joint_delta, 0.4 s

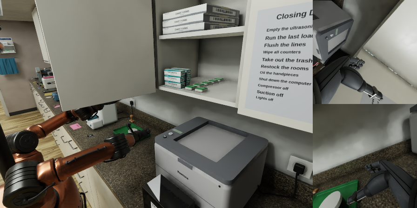R joints 9 80 39 76 -1 -33 17, 698 113 134, 42 85 -33, 90 -45 0, 81, tips 12 -11 103, 18 89 104, 3 90 106, -11 90 102. L joints 32 76 95 129 -7 -55 90, 458 -57 537, 34 -27 90, -70 56 44, 81, tips 13 10 103, 17 -89 104, 4 -90 105, -10 -90 102. Torso joints 226. Camera 92 -804 717, 60 73 -33, 76 -65 -4

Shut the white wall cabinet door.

R502499501502498500501500t500500501i500501500m500500500r500500500 L434511486465515494506500t500500500i500500501m500500500r500501500
